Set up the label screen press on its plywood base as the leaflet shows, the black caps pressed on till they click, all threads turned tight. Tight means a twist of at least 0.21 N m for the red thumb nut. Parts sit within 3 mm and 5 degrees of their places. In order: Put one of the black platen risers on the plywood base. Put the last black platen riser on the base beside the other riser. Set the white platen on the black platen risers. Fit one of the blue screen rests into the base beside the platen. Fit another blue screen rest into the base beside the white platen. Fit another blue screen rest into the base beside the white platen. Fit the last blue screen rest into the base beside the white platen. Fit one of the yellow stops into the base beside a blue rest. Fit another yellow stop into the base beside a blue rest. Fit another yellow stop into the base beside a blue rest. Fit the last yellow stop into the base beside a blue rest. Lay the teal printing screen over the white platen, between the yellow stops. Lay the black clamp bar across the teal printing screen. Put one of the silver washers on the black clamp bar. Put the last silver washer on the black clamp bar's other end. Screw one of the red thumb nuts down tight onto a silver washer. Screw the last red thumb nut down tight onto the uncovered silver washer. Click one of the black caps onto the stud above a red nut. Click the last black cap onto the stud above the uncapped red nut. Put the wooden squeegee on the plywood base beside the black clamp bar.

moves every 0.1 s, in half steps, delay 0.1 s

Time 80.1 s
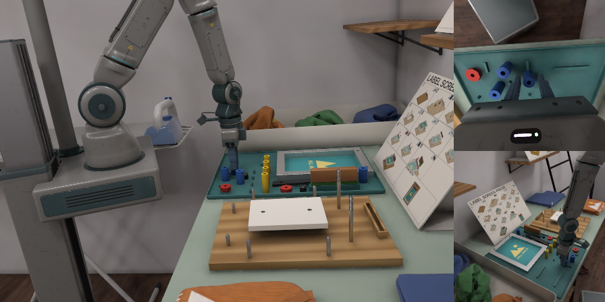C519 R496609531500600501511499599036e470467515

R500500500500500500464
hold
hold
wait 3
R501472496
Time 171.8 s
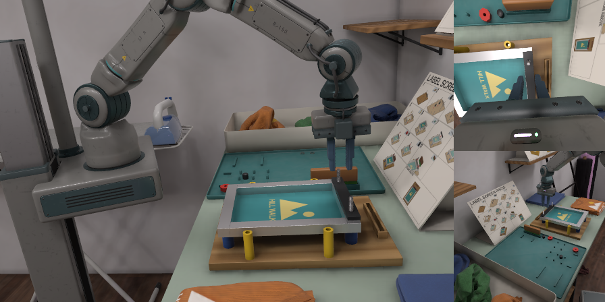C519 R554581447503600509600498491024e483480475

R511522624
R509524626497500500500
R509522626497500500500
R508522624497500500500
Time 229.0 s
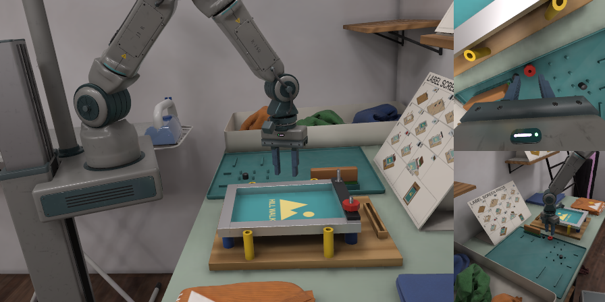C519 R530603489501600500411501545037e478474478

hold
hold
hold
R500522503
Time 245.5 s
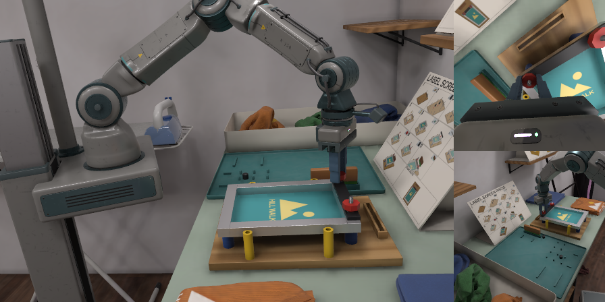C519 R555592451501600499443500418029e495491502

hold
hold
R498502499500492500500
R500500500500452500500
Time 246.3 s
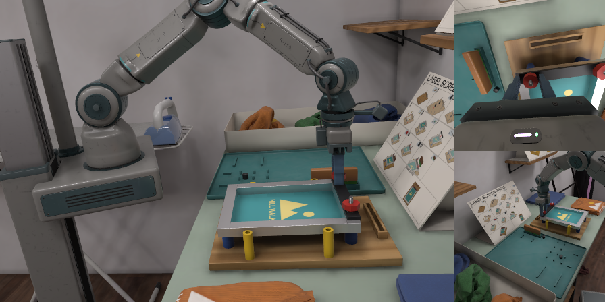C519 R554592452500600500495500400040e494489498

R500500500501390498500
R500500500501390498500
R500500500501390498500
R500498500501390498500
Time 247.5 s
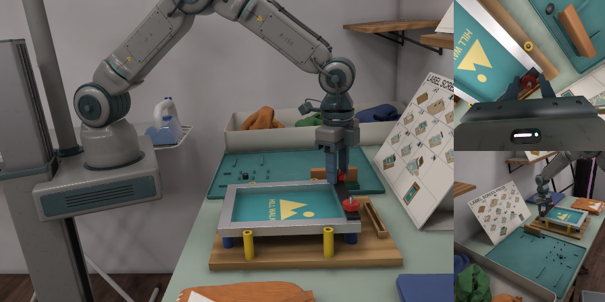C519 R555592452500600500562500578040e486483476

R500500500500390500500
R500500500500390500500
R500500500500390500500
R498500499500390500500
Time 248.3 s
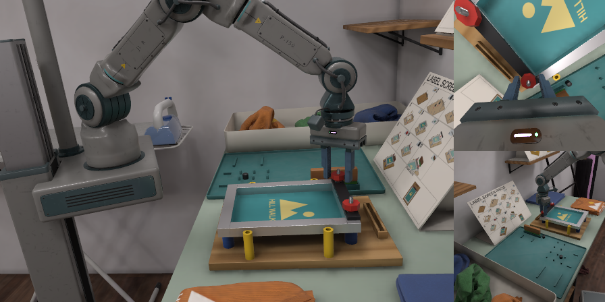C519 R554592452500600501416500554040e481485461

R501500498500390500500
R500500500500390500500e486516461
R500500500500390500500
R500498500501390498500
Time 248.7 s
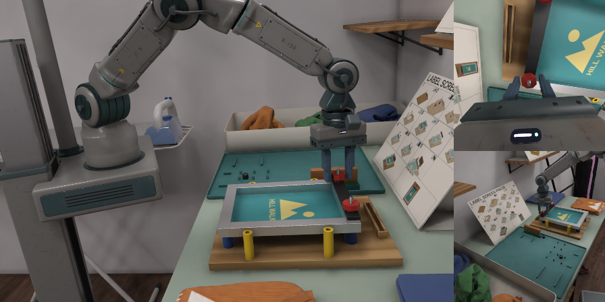C519 R554592452500600500404500473040e479488454

R500500500501398498500
R500500500500436500500
R500500500500478500500
hold
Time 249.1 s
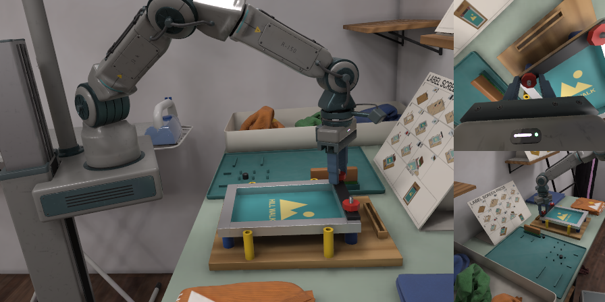C519 R554592452500600500442500418040e477492448

R500500500500500500460
hold
hold
hold
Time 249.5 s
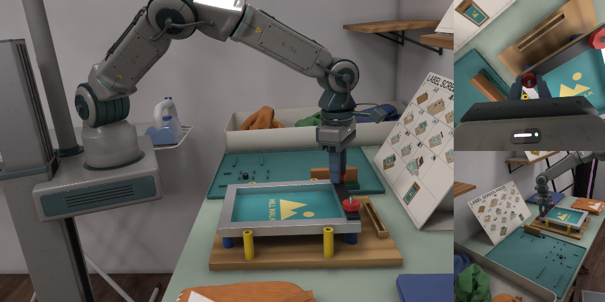C519 R555592452500600500444500417029e477492448

R500500500500508500500
R499500502500548500500
R499500502500588500500
R499500502500606500500
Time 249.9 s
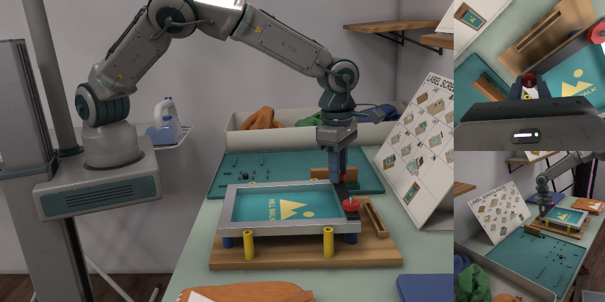C519 R555592452500600500432500427028e477491449

R499500502500612500500
R499500502500612500500
R499500502500610500500
R499500502500610500500
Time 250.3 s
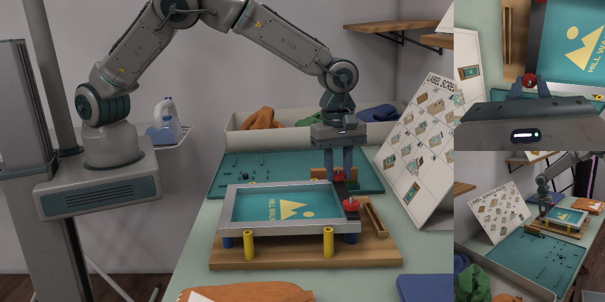C519 R555592452501600500400501500028e480487456

R497502500500612500500
R496502502500612500500
R496502502502610501500e507494528
R496502502502610501500
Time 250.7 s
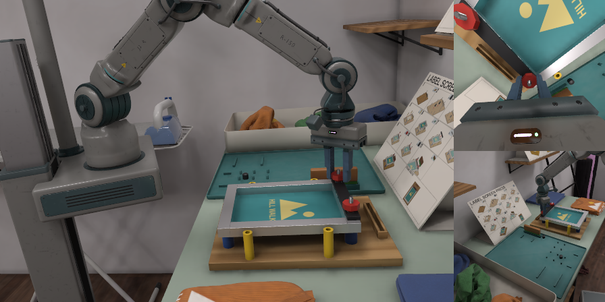C519 R555592452501600500433500574028e482485464

R497502503502612501500
R496502505502612501500
R496502505502610501500
R496502505502610501500
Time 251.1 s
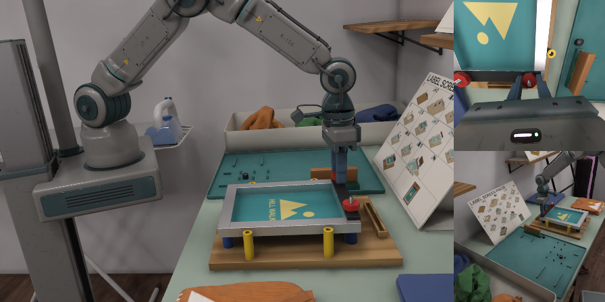C519 R555592451501600500510500599028e484484471

R496502505502612501500
R496502505502612501500
R496502505502610501500
R496502505502610501500
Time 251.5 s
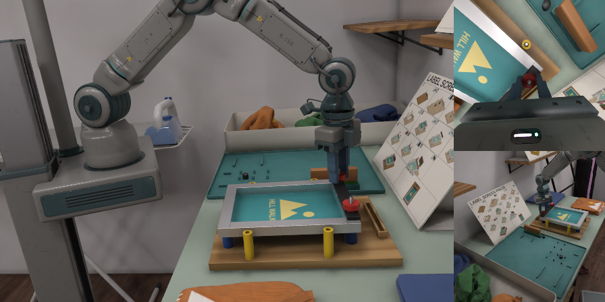C519 R555592451501600500581500559028e487483479

R496502505502612501500
R498502506502612501500e512506526
R498502506502610501500
R498504506502610501500
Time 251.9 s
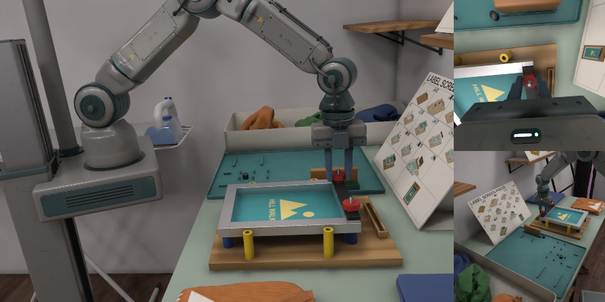C519 R555592451501600499598499479028e489484486

R498504506502610501500
R498504506502610501500
R498504506502612501500
R498504506502612501500
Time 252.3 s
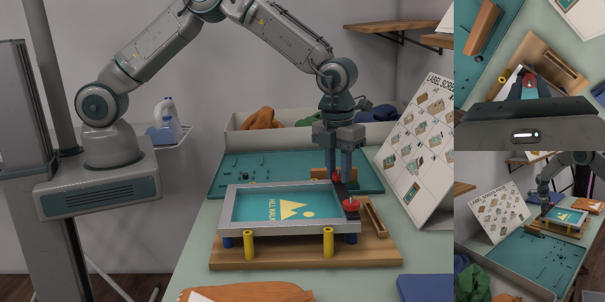C519 R555592451501600499550499414028e492487493

R498504506502610501500
R498504506502610501500
R498504506502604501500
R499504504502564501500
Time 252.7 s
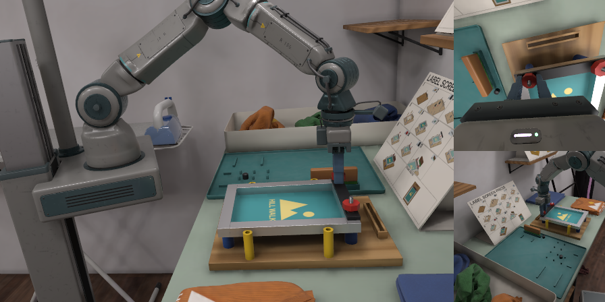C519 R555592451501600499469499405028e494490500

R499504504503522500500
hold
hold
R499504504503500500511
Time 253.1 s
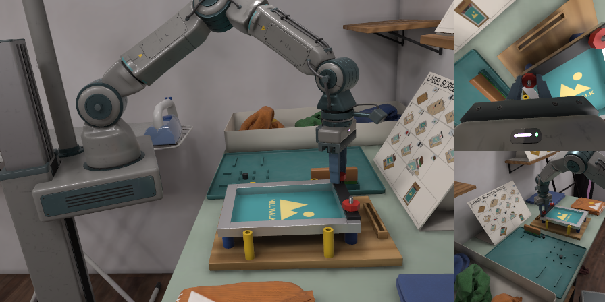C519 R555592451501600499443500418028e495492502

hold
hold
hold
R499500502500474500500
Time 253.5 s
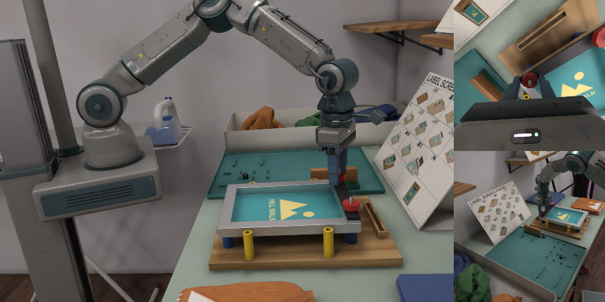C519 R555593452501600500443500418039e495492502

R499500502500430500500
R498500499500400500500
R500498497501390498500
R500498500501388498500
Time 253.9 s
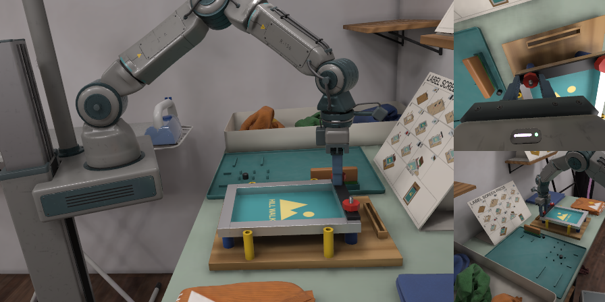C519 R554593452500600500485500401039e494490499

R500500500500390500500
R500500500500390500500
R500500500501390498500
R500500500501390498500
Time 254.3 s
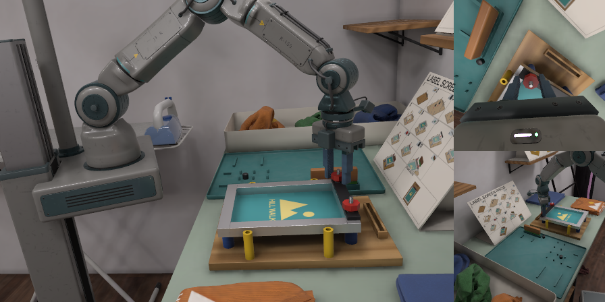C519 R554593452500600500563500423039e492487492

R500498500501390498500
R500498500501390498500
R498500499500390500500
R500500500500390500500e486494461
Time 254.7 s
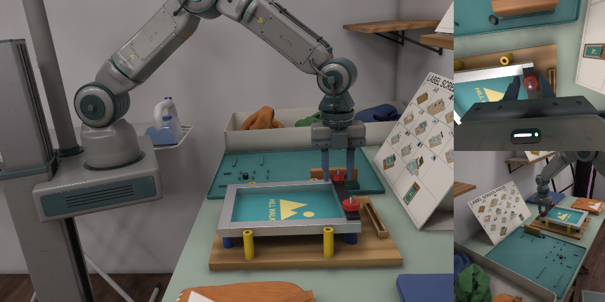C519 R554593452500600501600500495039e489484485

R500500500501390498500
R500498497501390498500
R500500500500390500500
R502500501498388499500
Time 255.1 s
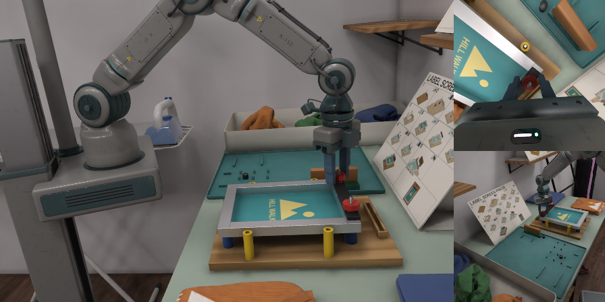C519 R554593452500600501571499571039e486483476

R500500500501390498500
R498498499500390500500
R500500500500390500500
R500500500500390500500
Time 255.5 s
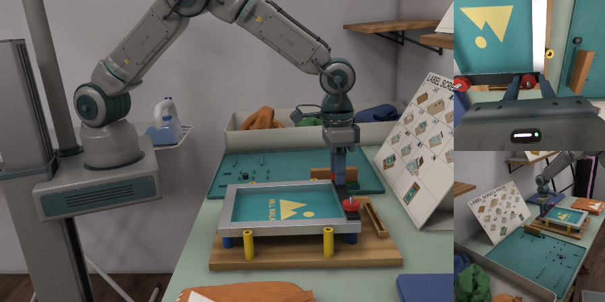C519 R554593452500600500494500600039e484484469

R498500499500390500500
R500500500500390500500
R500500500500390500500
R500500500501390498500e486514458
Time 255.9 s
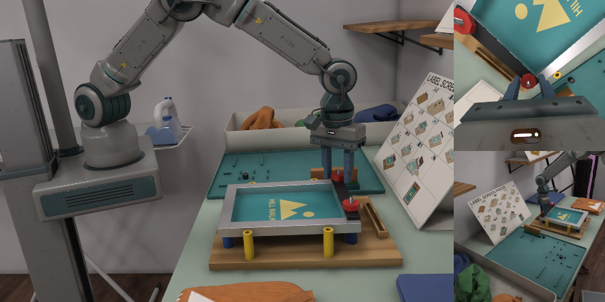C519 R554593452500600500422500563039e482485462

R500500500501390498500
R500500497500390500500
R500500500500390500500
R500500500500390500500
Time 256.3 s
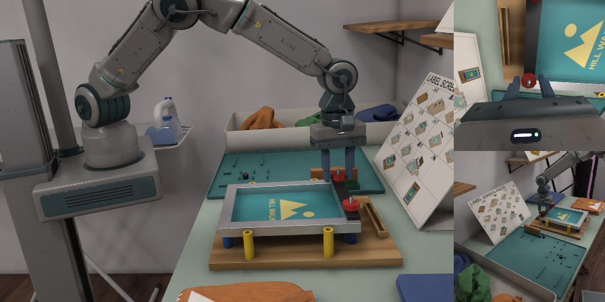C519 R554593452500600500401500484039e479488454

R500500500500390500500
R500500500500414500500
R500500500500458500500
hold
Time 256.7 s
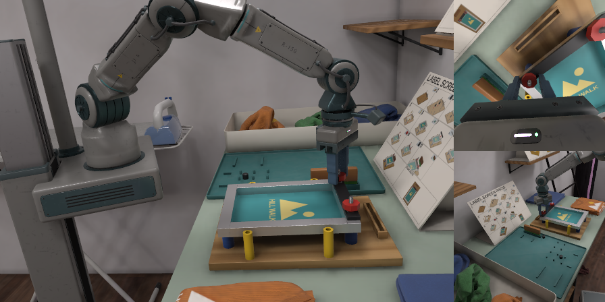C519 R555593452500600500440500420039e477491448

hold
R500500500500502500460
hold
hold
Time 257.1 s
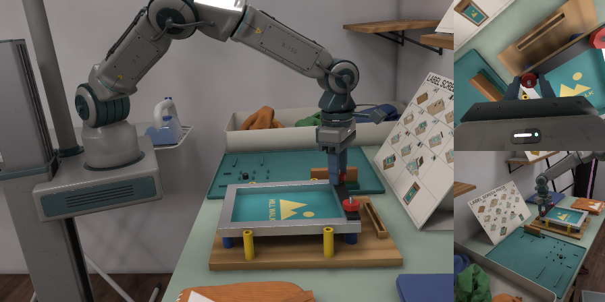C519 R554593452500600500444500417038e477492448

hold
R500500500500524500500
R500500500500568500500
R500500500500598500500
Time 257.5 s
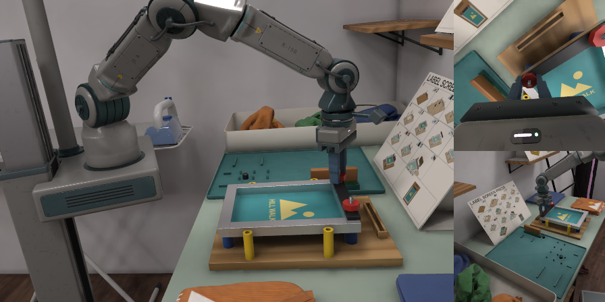C519 R554593452500600500438500422028e477491449

R500500500500608500500
R499500502500608500500e506486527
R499500502500608500500
R497500500500608500500
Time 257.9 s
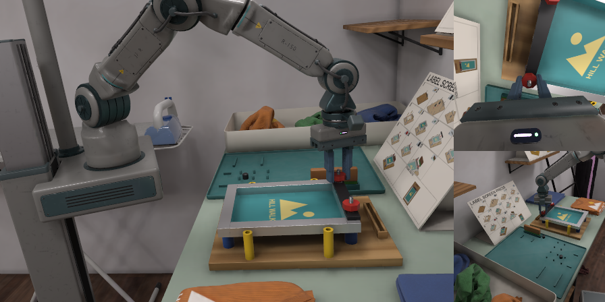C519 R555593452500600500401500488028e479488455

R497500500500610500500
R497500500500610500500
R496500502499608502500
R496500502499608502500
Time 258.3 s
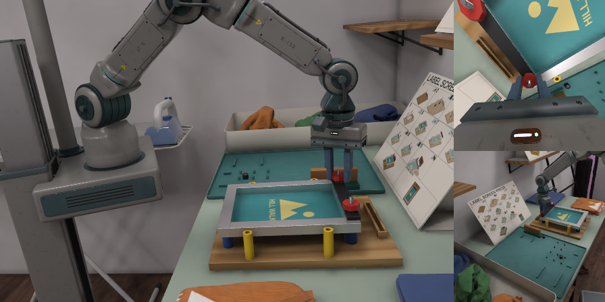C519 R555593452501600501424500565028e481485462

R496500502500608503500
R496502502500608503500
R495502503500608503500
R495502503500610503500
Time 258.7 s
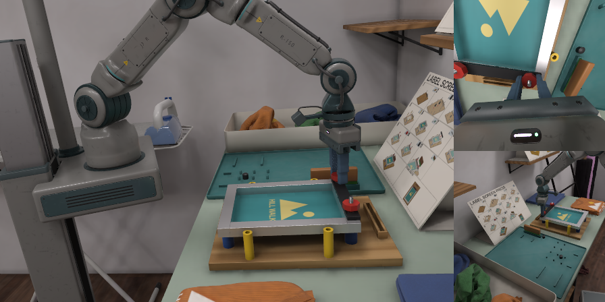C519 R555593451501600500495500600028e484484469

R495502503502610501500
R496502505502608501500
R495502506502608501500
R495502506502608501500
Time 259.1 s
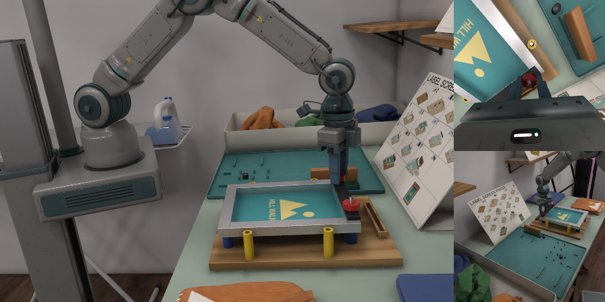C519 R555593451501600500570499571028e486484477

R495502506503608503500e510504525
R496502507503608503500
R496502507502608501500
R498502506502608501500
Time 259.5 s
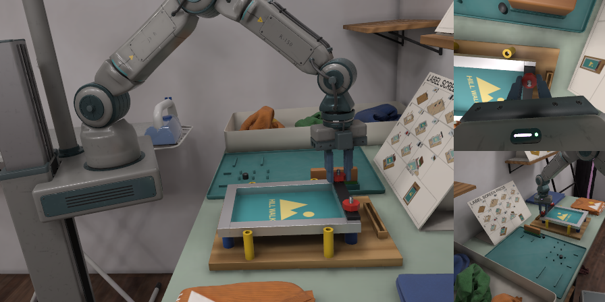C519 R555593451501600500600499497028e489484484

R498502506502608501500
R498502506502610501500
R498502506502610501500
R499502507502608501500
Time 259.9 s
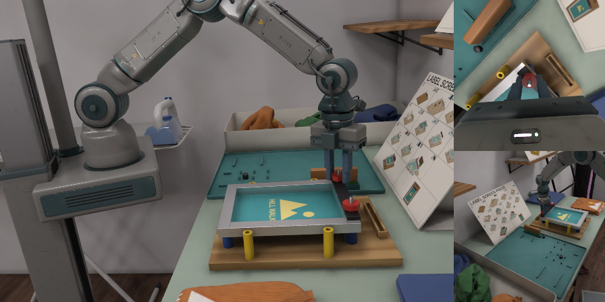C519 R555593451501600499566499425028e491486491

R499504507502608501500
R499504507503608503500
R499504504503608503500
R499504504502584501500
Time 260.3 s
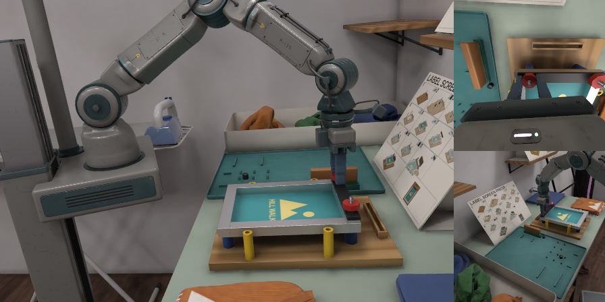C519 R555593451501600499490499401028e494490499

R499504504502542501500
R499504504502514501500
hold
hold
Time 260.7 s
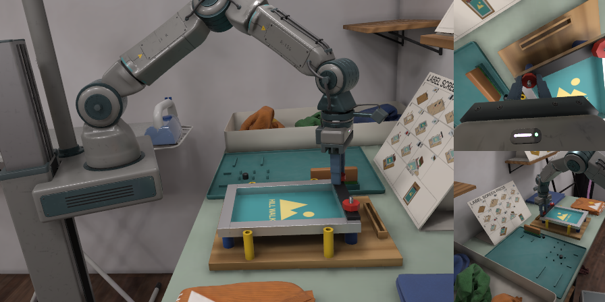C519 R555593451501600500454500411028e495491502

R499504504502524501500
R499504504502544501500e510516519
R499504504502542501500e517530539
R499504504502524501500
